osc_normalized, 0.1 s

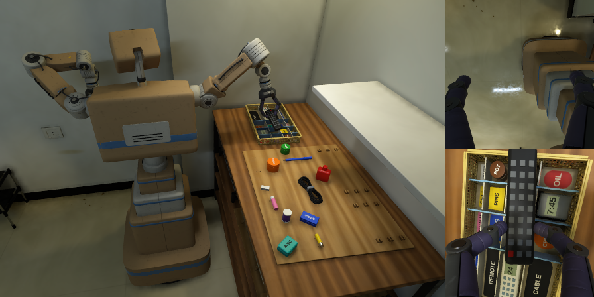R 89 -632 112, -30 -19 -94, -3 98 -20, 32, tips 0 -24 145, 0 25 146. L 306 270 95, 0 0 -100, 0 -100 0, 126, tips 0 75 146, 0 -74 147. Base. Camera -1158 -114 882, 78 -16 -60, -20 -98 1

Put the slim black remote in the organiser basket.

[0.107, -0.053, 0.003, 0.026, -0.016, -0.015, 0.72, 0.000, 0.000, 0.000, 0.000, 0.000, 0.000, 0.002, -0.001, 0.000, 0.000, 0.000, 0.000, -1.00, 0.000, 0.000, 0.000, 0.000, 0.000, 0.000, 0.000, 0.000, 0.000]
